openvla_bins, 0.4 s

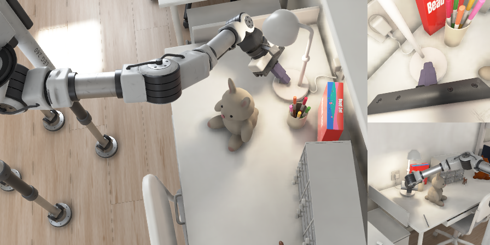R 306 -132 1426, 66 62 42, -55 79 -29, 0. Camera 1311, -11 -41 -91

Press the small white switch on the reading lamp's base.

96 97 102 127 128 128 93
